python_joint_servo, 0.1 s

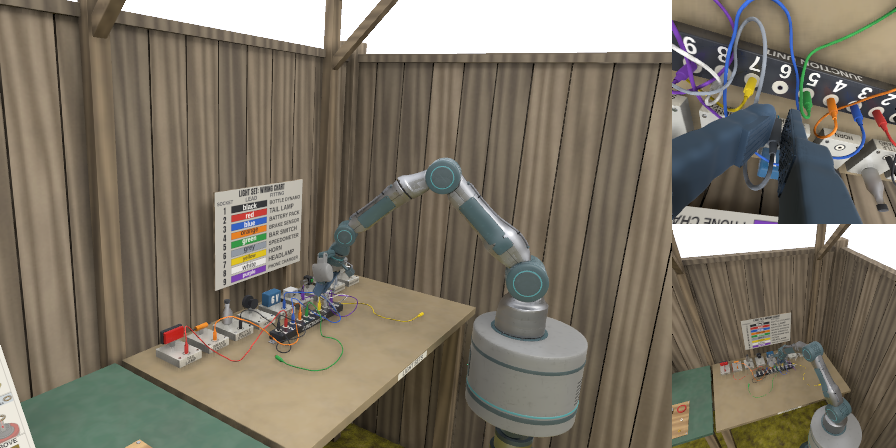R joints -13 38 94 -8 25 25, 700 140 956, 39 3 -92, 8 99 7, 10. Torso joints 188. Base. Camera -178 1619 1619, 47 -85 -23, -87 -49 5
arm.servo_j([-0.226, 0.664, 1.646, -0.134, 0.435, 0.434])
arm.gripper.move(0.010)
torso.move(0.188)
base.move(0.000, 0.000, 0.000)

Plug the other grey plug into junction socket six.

arm.servo_j([-0.214, 0.688, 1.659, -0.083, 0.386, 0.321])
arm.gripper.move(0.005)
